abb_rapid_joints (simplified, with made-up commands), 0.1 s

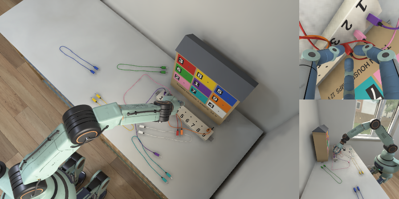R joints 28 34 85 50 28 -70, 620 -259 59, 57 2 -82, 82 5 57, 19, tips 0 -17 146, 15 10 145, -16 9 146. Torso joints 166. Base. Camera 143 -432 1284, 31 21 -92, 58 -81 1
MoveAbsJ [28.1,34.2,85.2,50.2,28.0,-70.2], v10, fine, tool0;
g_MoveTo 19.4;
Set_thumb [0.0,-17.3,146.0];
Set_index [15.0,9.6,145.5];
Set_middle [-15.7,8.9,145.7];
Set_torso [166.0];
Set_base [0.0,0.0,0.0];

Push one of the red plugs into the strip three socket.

MoveAbsJ [28.6,31.7,87.4,50.1,28.5,-70.3], v100, fine, tool0;
g_MoveTo 0.0;
Set_thumb [0.0,-11.3,143.0];
Set_index [6.0,3.6,141.5];
Set_middle [-6.7,3.9,141.7];
